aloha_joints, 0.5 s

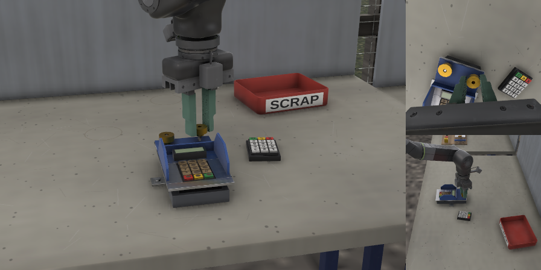R joints -9 38 75 0 67 -170, 601 24 63, 0 0 -100, -1 -100 0, 25. Torso joints 384. Base. Camera -78 519 390, 74 -55 -38, -60 -80 -1
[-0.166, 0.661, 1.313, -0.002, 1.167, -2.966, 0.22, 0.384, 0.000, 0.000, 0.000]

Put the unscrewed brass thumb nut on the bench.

[-0.155, 0.661, 1.232, -0.001, 1.250, -2.291, 0.00, 0.384, 0.000, 0.000, 0.000]
